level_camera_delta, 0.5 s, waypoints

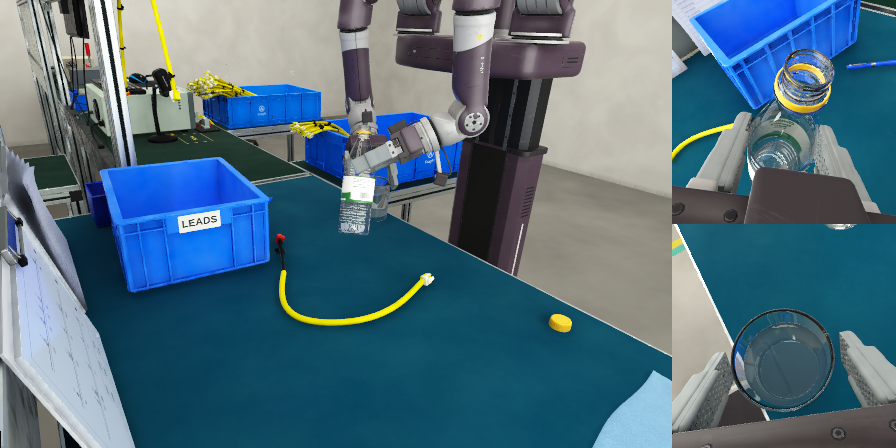R 99 343 1024, 15 72 -68, -98 0 -22, 94. L 57 253 858, -89 46 -2, 17 38 91, 58. Camera 425, 1 40 92, 100 -3 0

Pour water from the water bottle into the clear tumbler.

R503529491500500500500 L500500500500500500487
